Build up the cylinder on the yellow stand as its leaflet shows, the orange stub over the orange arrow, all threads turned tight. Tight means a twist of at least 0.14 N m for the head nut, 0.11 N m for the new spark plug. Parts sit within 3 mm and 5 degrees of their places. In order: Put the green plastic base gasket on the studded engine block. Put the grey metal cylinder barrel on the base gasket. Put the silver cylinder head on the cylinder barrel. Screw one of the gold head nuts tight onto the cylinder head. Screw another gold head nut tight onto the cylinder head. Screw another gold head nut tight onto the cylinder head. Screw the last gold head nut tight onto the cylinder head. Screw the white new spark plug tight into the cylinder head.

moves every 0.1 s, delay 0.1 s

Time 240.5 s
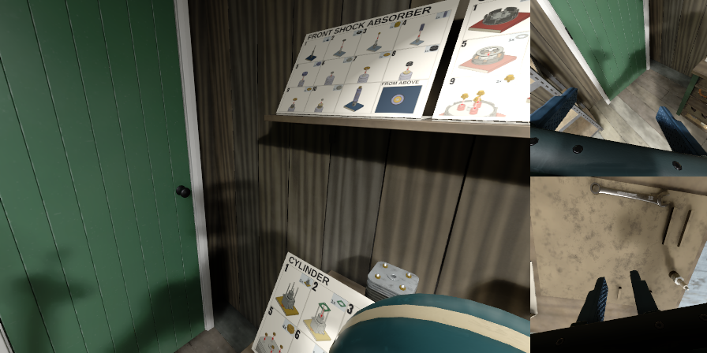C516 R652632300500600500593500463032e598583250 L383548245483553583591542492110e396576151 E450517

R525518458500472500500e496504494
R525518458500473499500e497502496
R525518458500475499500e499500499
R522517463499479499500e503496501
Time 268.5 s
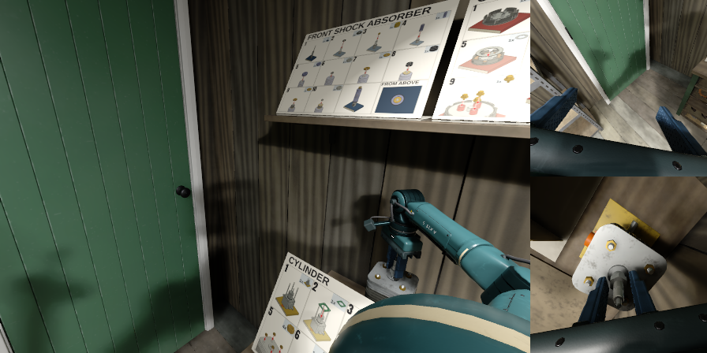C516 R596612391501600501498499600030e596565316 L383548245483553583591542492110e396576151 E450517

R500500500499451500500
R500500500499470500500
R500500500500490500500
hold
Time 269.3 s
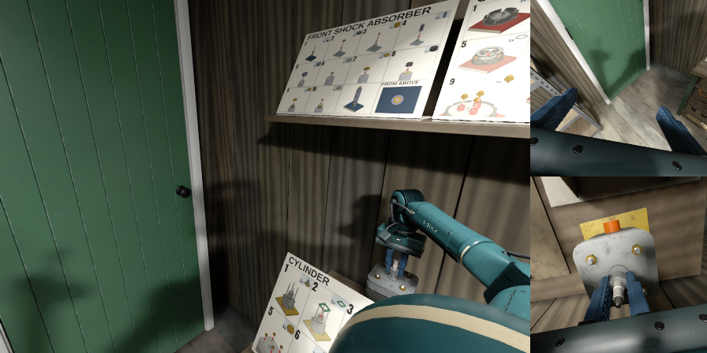C516 R596612391500600500428500570021e597564316 L383548245483553583591542492110e396576151 E450517

R500500500500504500500
R500500500500522500500
R500500500500542500500
R500500500500551500500
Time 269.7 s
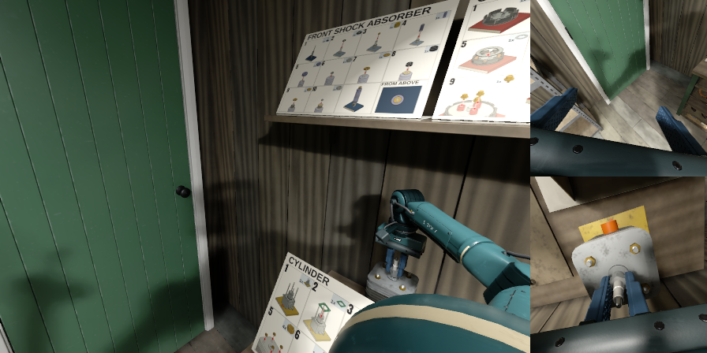C516 R596612391500600500439500579020e596564316 L383548245483553583591542492110e396576151 E450517

R500500500500553500500
R500500500500553500500e497509500
R500500500501553500500
R500500500500553500500
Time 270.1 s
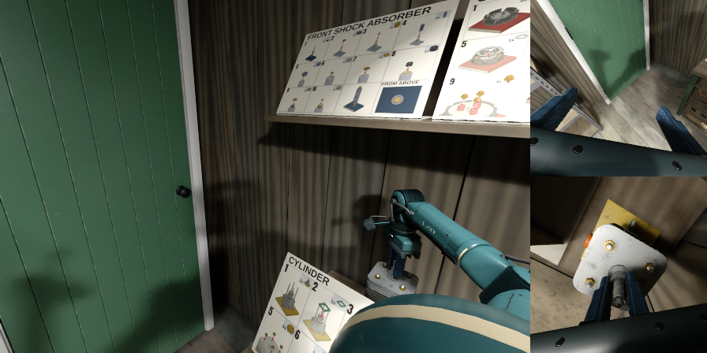C516 R596612391500600500513500599020e595566316 L383548245483553583591542492110e396576151 E450517

R500500500500553500500
R500500500501553500500
R500500500500553500500
R500500500500552500500
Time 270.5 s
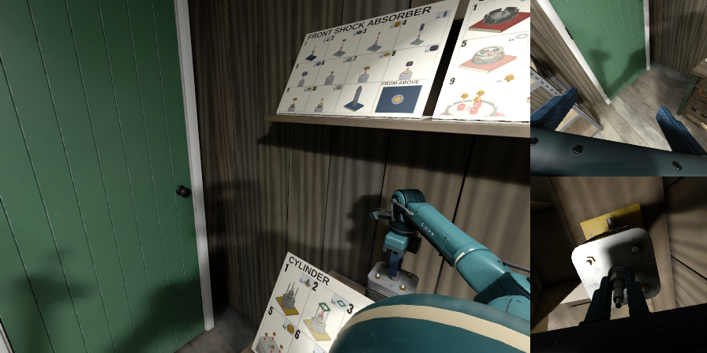C516 R596612391500600500581500558020e594569316 L383548245483553583591542492110e396576151 E450517

R500500500500552499500
R500500500500553499500
R500500500500553500500
R501500500500553500500
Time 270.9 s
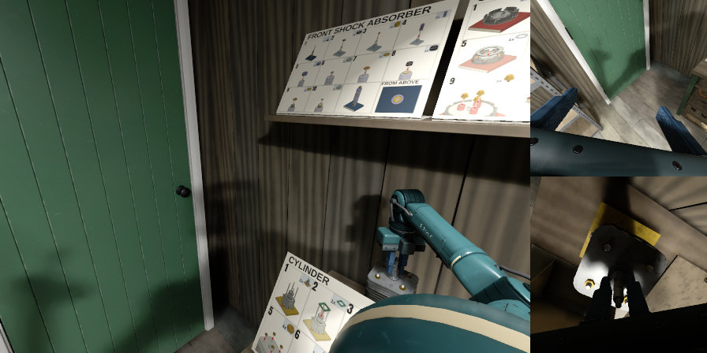C516 R596612391500600500598500482020e593571317 L383548245483553583591542492110e396576151 E450517

R501500500500553499500
R500500500500553499500
R500500500500554500500e498503501
R501500500500553500500
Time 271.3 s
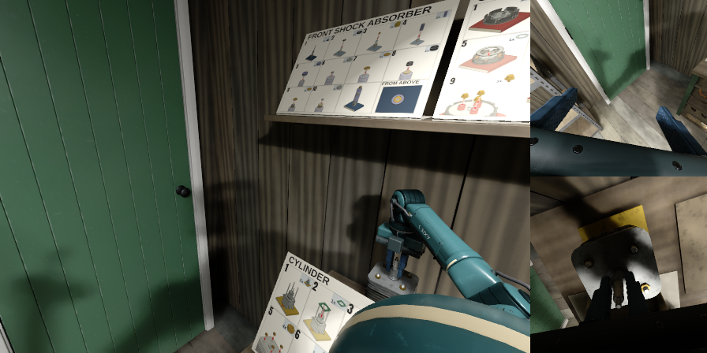C516 R596612391500600500564500423020e592574318 L383548245483553583591542492110e396576151 E450517

R501500500500552499500e501498500
R501500500500553499500
R501500500500552500500e500500500
R500500500500554500500e501498500
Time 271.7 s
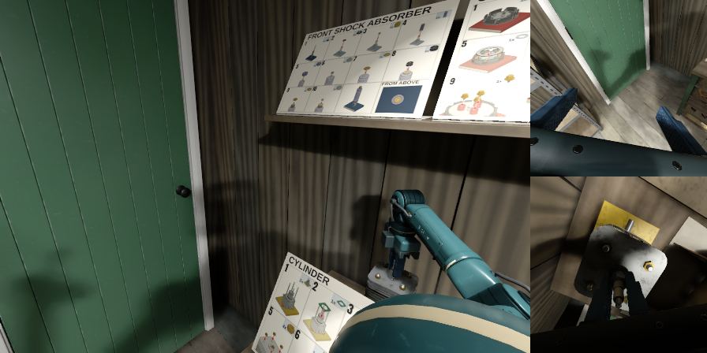C516 R596612391500600500489500401020e591575318 L383548245483553583591542492110e396576151 E450517

R500500500500553500500
R501500500500553500500
R501500500500549500500
R501500500500530500500
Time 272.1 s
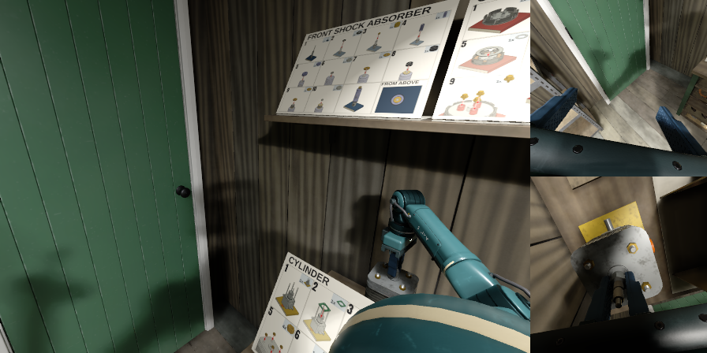C516 R596612391500600500415500448020e591576318 L383548245483553583591542492110e396576151 E450517

R500500500500511500500
hold
hold
R501500500500499500510
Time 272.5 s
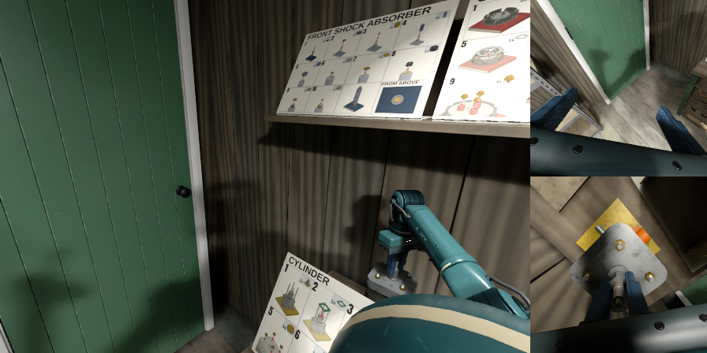C516 R596612391500600500404500473020e590577318 L383548245483553583591542492110e396576151 E450517

hold
hold
hold
R499499500500496500500
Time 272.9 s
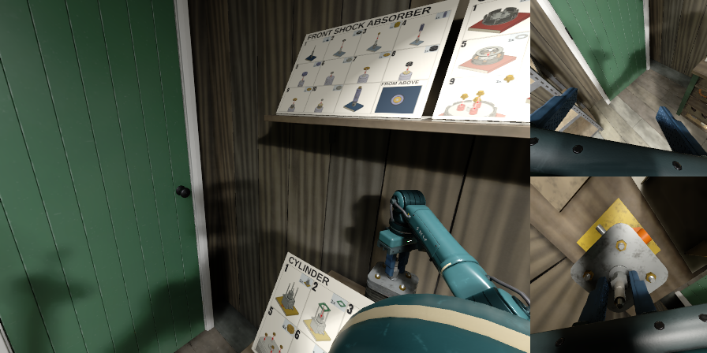C516 R596613391500600500404500473030e590577318 L383548245483553583591542492110e396576151 E450517

R499499500500478500500
R500500500500458500500
R500500500500449500500
R500500500500447500500
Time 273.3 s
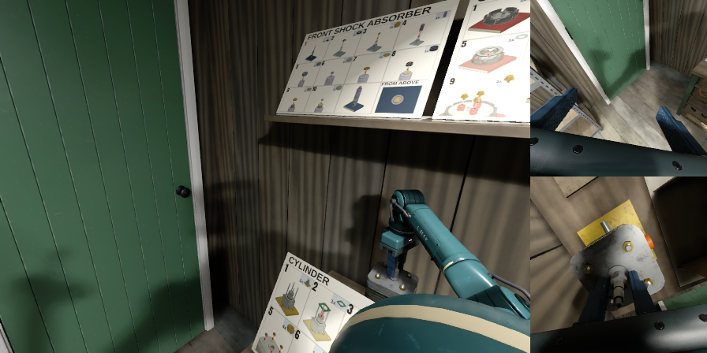C516 R596612391500600500418500443030e591575318 L383548245483553583591542492110e396576151 E450517

R500500500500447500500
R500500500500448500500
R500500500500448500500
R500500500500447500500
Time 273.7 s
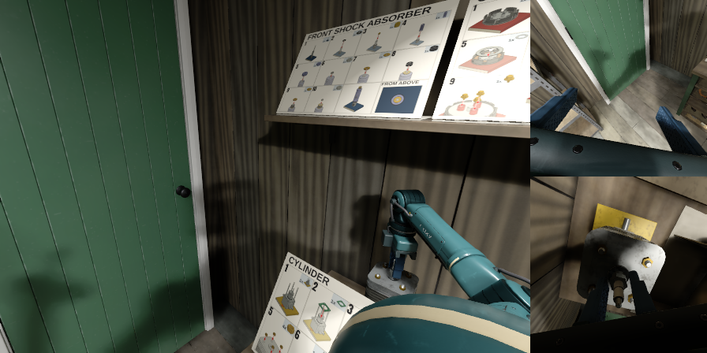C516 R596612391500600500474500403030e593572317 L383548245483553583591542492110e396576151 E450517

R500500500500447500500
R500500500500447500500
R500500500500448500500
R500500500500447500500
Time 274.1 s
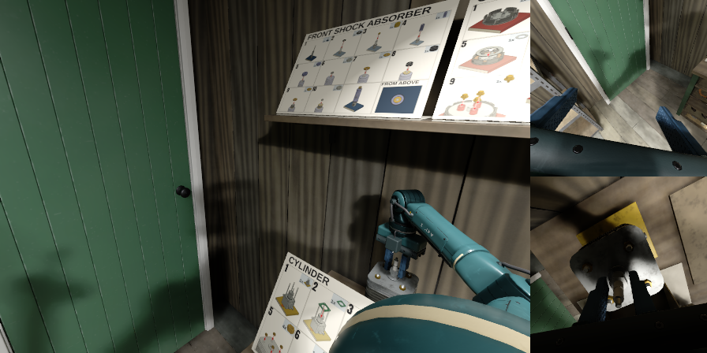C516 R596612391500600500560500420030e594569317 L383548245483553583591542492110e396576151 E450517

R500500500500447500500
R500500500500447500500
R500500500500447500500
R500500500500448500500
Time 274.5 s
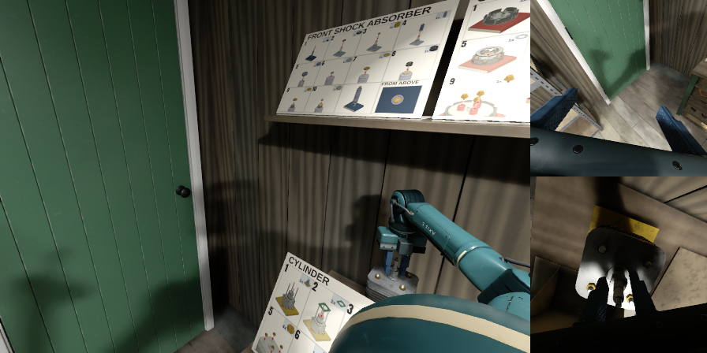C516 R596612391501600500599500488030e596567316 L383548245483553583591542492110e396576151 E450517

R500500500500448500500
R500500500500447500500
R500500500500447500500e499503501
R500500500500448500500
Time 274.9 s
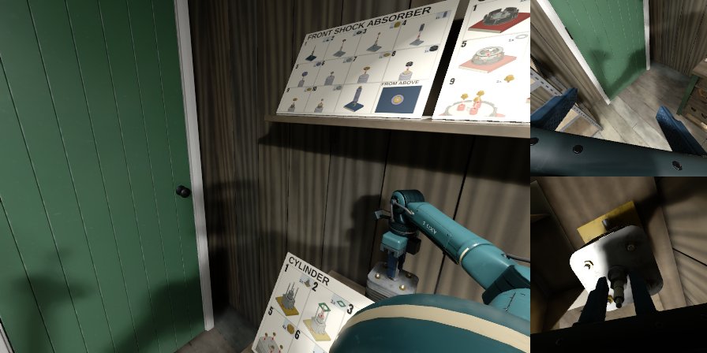C516 R596612391501600501577499564030e596565316 L383548245483553583591542492110e396576151 E450517

R500501500499447501500
R500500500499447500500
R500500500500447500500e500501499
R500500500500448500500e499504500
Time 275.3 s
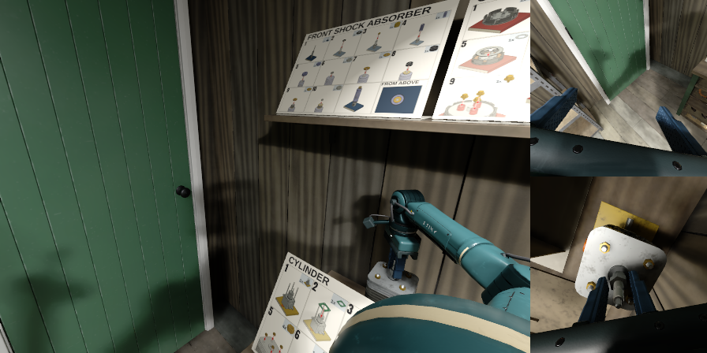C516 R596612391500600500517500598030e596564316 L383548245483553583591542492110e396576151 E450517

R500500500500448500500
R500500500500451500500
R500500500500469500500
hold
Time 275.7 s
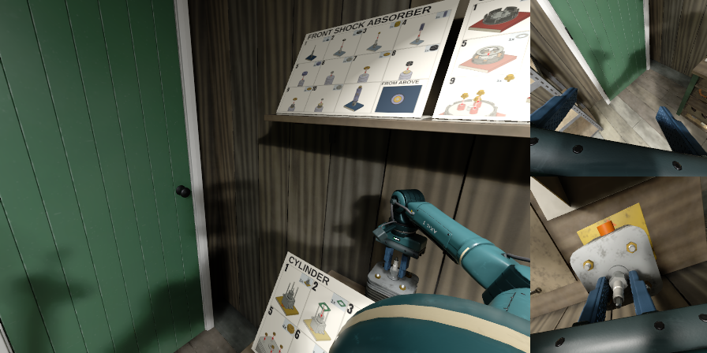C516 R596612391500600501435500576030e596565316 L383548245483553583591542492110e396576151 E450517

hold
R500500500500500500470
hold
hold
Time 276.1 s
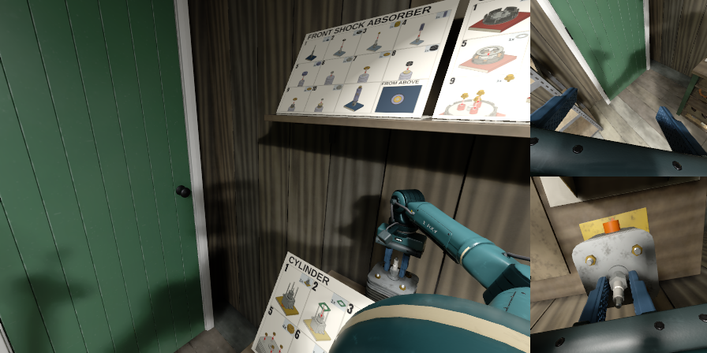C516 R596612391500600501428500570029e596564316 L383548245483553583591542492110e396576151 E450517

R500500500
R500500500500504500500
R500500500500523500500
R500500500500542500500
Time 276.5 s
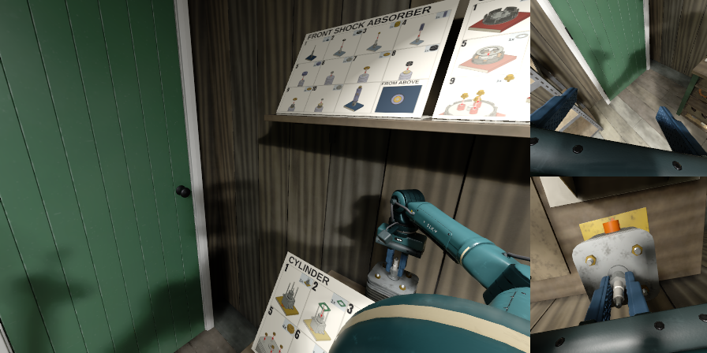C516 R596612391500600501430500571020e596564316 L383548245483553583591542492110e396576151 E450517

R500500500500551500500
R500500500500552500500
R500500500500553500500
R500500500500553500500
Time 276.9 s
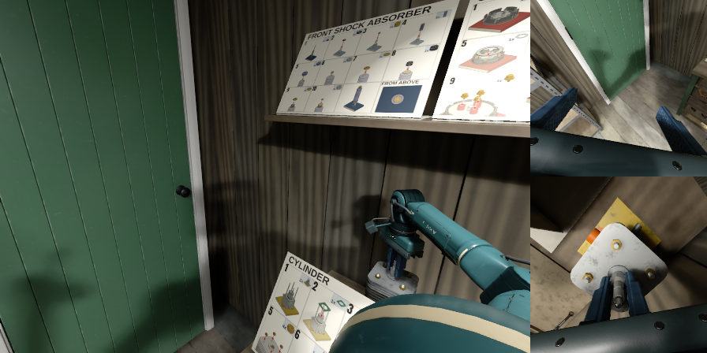C516 R596612391500600500494500600020e596566316 L383548245483553583591542492110e396576151 E450517

R500500500500553500500
R500500500500553500500
R500500500500553500500
R500500500500553500500e496508501
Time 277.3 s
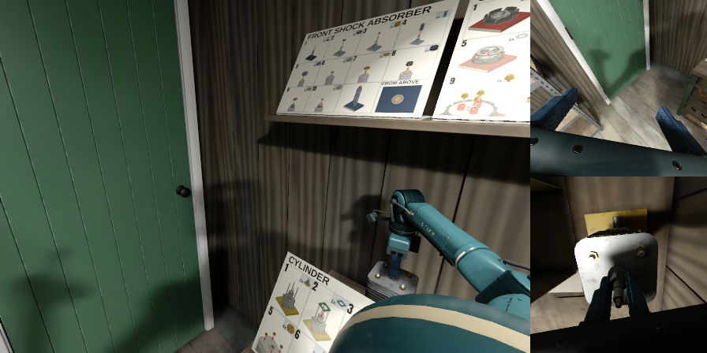C516 R596612391500600500567500574020e595568316 L383548245483553583591542492110e396576151 E450517

R500500500500553500500
R500500500500553500500
R500500500500552500500
R500500500500553500500
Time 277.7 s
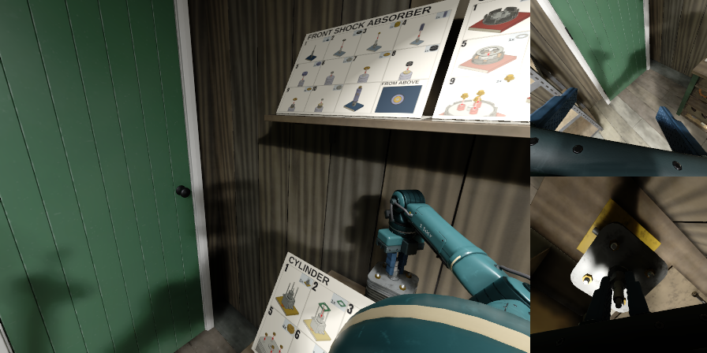C516 R596612391500600500600500503020e593571317 L383548245483553583591542492110e396576151 E450517

R500500500500553499500
R500500500500553499500
R501500500500553500500e498503501
R501500500500553500500
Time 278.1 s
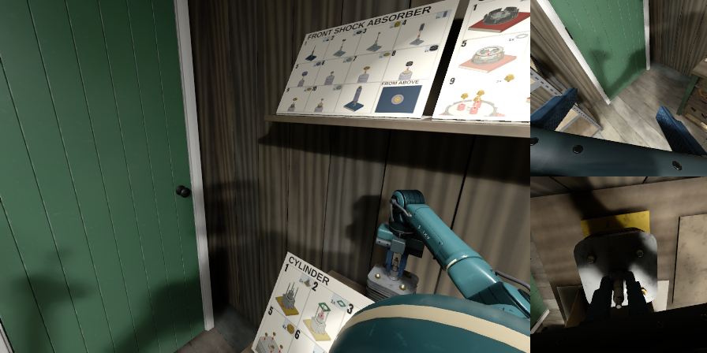C516 R596612391500600500578500437020e592574318 L383548245483553583591542492110e396576151 E450517

R501500500500553499500e500500500
R500500500500553499500
R500500500500553500500e501498500
R500500500500553500500
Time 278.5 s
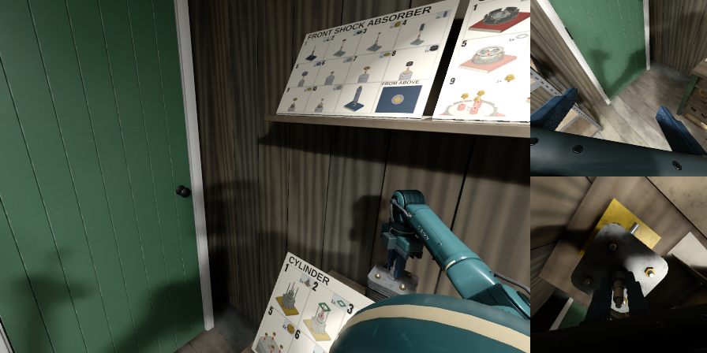C516 R596612391500600500499500400020e591575318 L383548245483553583591542492110e396576151 E450517

R501500500500553499500
R501500500500553500500
R501500500500553500500
R501500500500550500500
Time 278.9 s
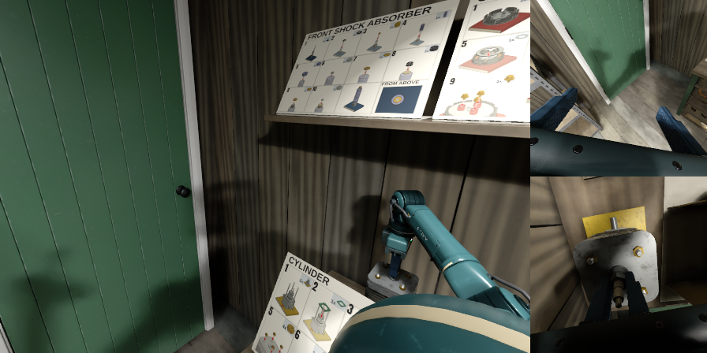C516 R596613391500600500434500425020e590577318 L383548245483553583591542492110e396576151 E450517

R500500500500531500500
hold
hold
hold
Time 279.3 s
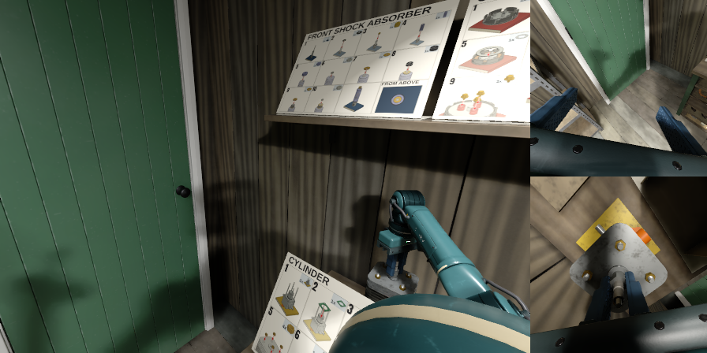C516 R596613391500600500404500473020e588579319 L383548245483553583591542492110e396576151 E450517

R501500500500500500510
hold
hold
hold
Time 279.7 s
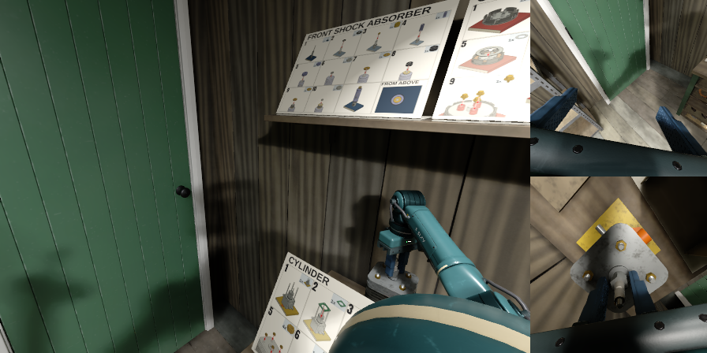C516 R596613391500600500404500473030e588579319 L383548245483553583591542492110e396576151 E450517

R499499500500488500500
R500499500500467500500
R500500500500452500500
R500501500500448500500
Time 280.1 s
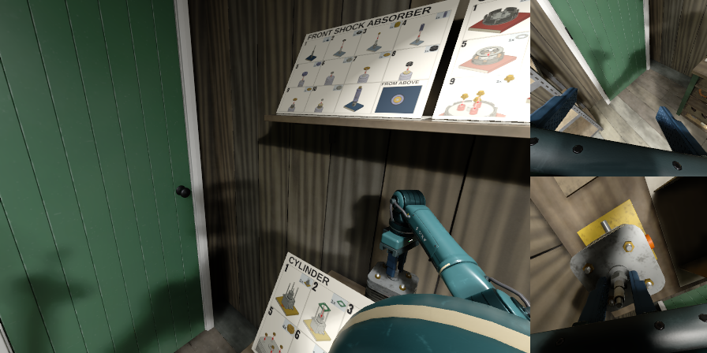C516 R596613391500600500418500443030e589577319 L383548245483553583591542492110e396576151 E450517

R500500500500448500500
R500499500500447500500
R500500500500446500500
R500500500500446500500
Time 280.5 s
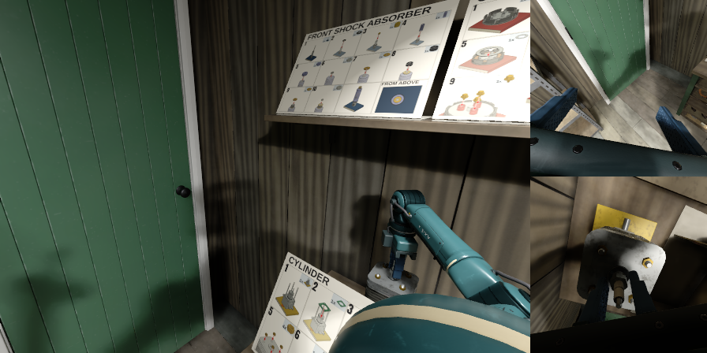C516 R596613391500600500474500404030e592574317 L383548245483553583591542492110e396576151 E450517

R500500500500448500500
R500500500500447500500
R500500500500447500500
R500500500500448500500
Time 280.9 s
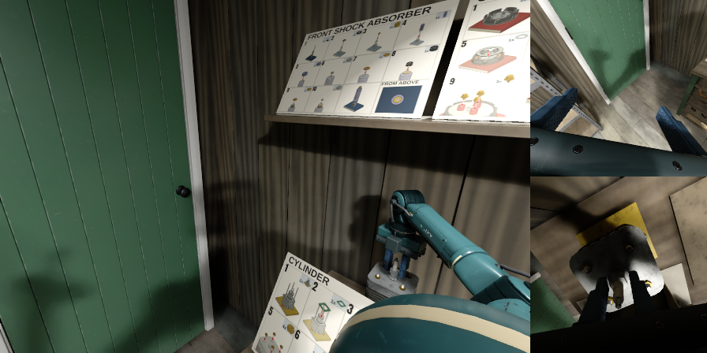C516 R596613391500600500552500415030e594570317 L383548245483553583591542492110e396576151 E450517

R500500500500447500500
R499500500500447500500
R500500500500448500500
R500500500500447500500
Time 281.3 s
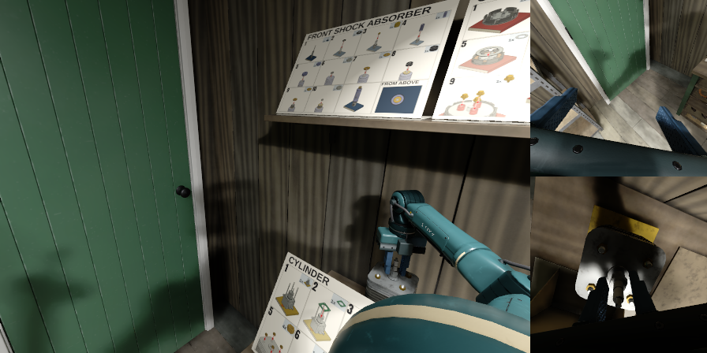C516 R596613391501600500599499488030e595568316 L383548245483553583591542492110e396576151 E450517

R500500500500447500500
R500500500500447501500
R500500500500448500500
R500500500500447500500
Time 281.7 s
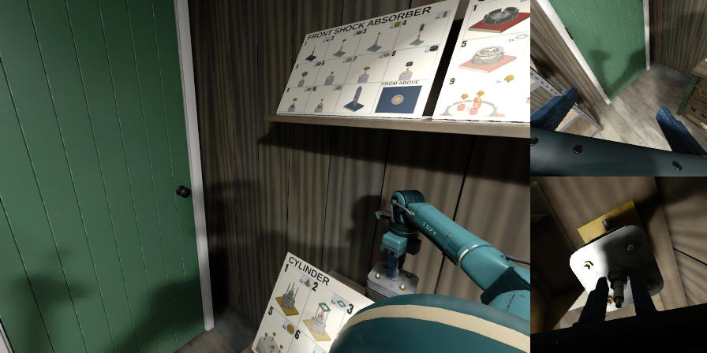C516 R596613391500600500577500563030e596566316 L383548245483553583591542492110e396576151 E450517

R500500500500447500500e499503501
R500500500500447500500
R500500500499447500500
R500500500500447500500
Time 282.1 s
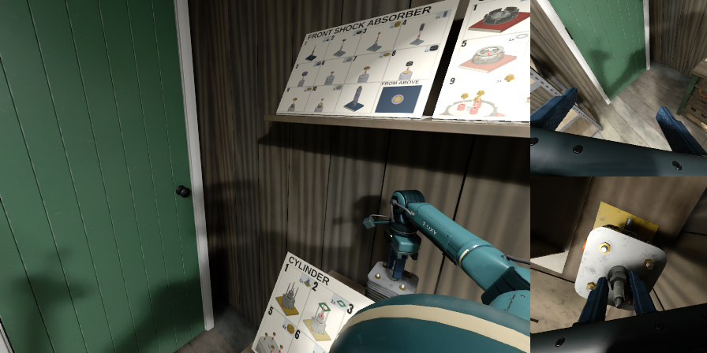C516 R596612391500600500507499600030e596566316 L383548245483553583591542492110e396576151 E450517

R500500500500448500500e499503500
R500500500500447500500
R500500500500459500500
R500500500500481500500
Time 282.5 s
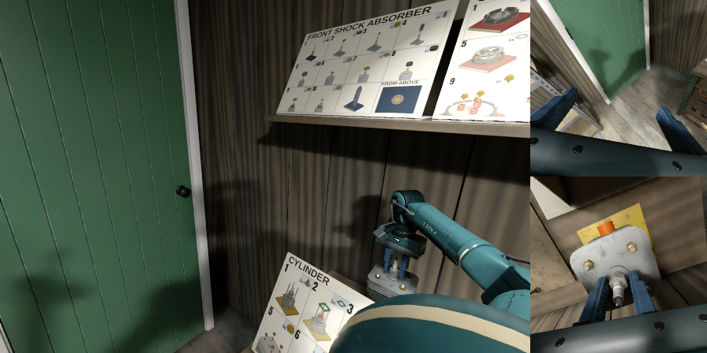C516 R596613391500600501441500581030e596565316 L383548245483553583591542492110e396576151 E450517

hold
hold
R500500500500500500470
hold
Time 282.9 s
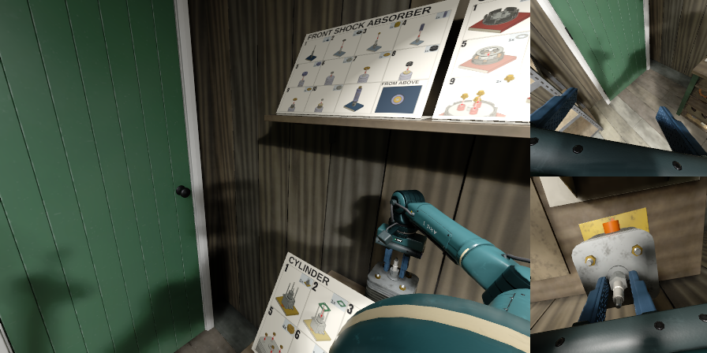C516 R596613391500600501428500570030e596565316 L383548245483553583591542492110e396576151 E450517

hold
R500500500
hold
hold
R500500500500512500500
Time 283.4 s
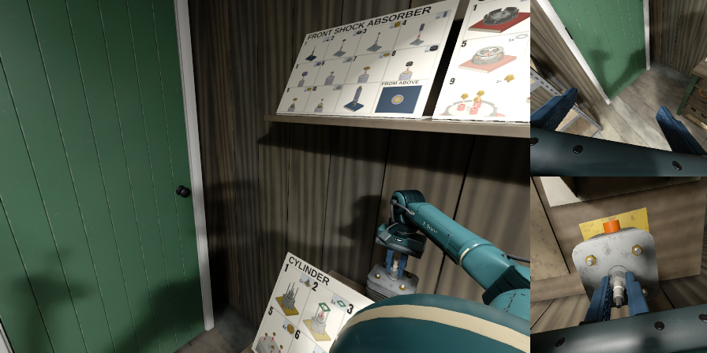C516 R596612391500600501428500570020e596565316 L383548245483553583591542492110e396576151 E450517

R500500500500534500500
R500500500500549500500
R500500500500554500500
R500500500500554500500
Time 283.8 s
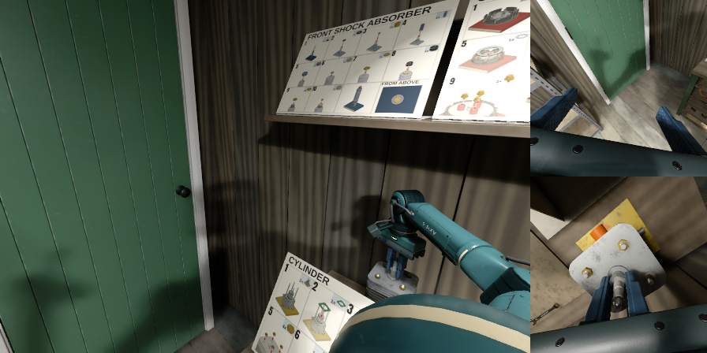C516 R596613391500600500475500597020e596566316 L383548245483553583591542492110e396576151 E450517

R500500500500553500500
R500500500500554500500
R500500500500554500500
R500500500500553500500e496509501
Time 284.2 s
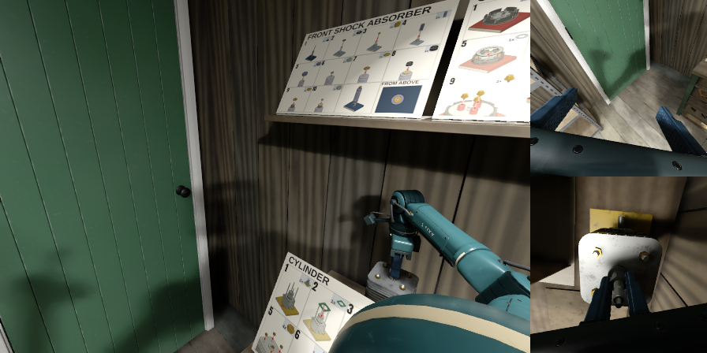C516 R596613391500600500544500590020e595568316 L383548245483553583591542492110e396576151 E450517

R500500500500554500500
R500500500500554500500
R500500500500553500500
R500500500500554500500
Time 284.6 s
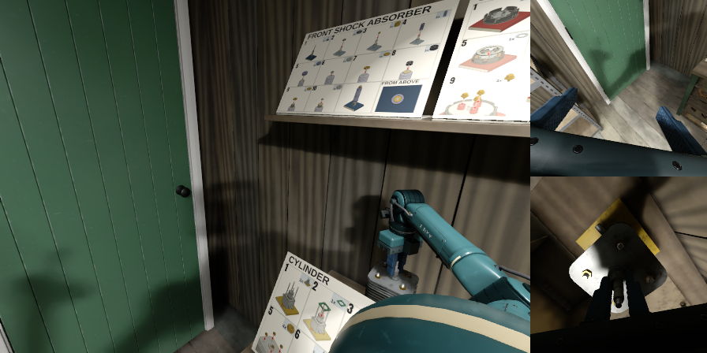C516 R596612391500600500598500519020e593571317 L383547245483553583591542492110e396576151 E450517

R500500500500553500500
R500500500500553500500
R500500500500553500500e498503500
R500500500500554500500
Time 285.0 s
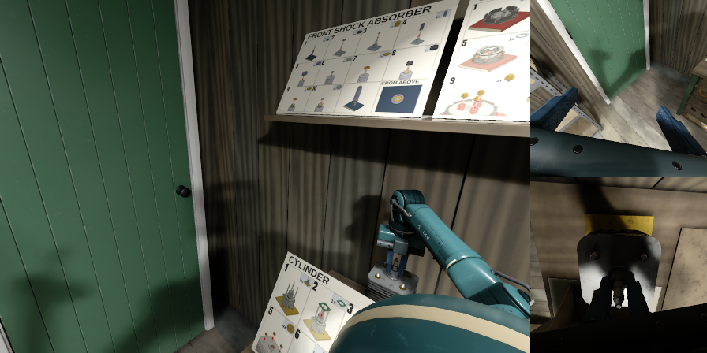C516 R596612391500600500581500442020e592574318 L383547245483553583591542492110e396576151 E450517

R501500500500554499500e500500500
R501500500500553499500
R500500500500553500500e499501500
R500500500500554500500e501498499
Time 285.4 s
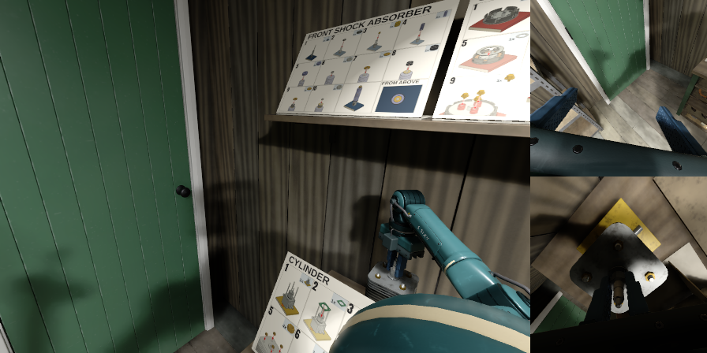C516 R596612391500600500523500403020e591575318 L383548245483553583591542492110e396576151 E450517

R500500500500554499500
R501500500500554499500e500500500
R501500500500554500500
R501500500500542500500e499501501
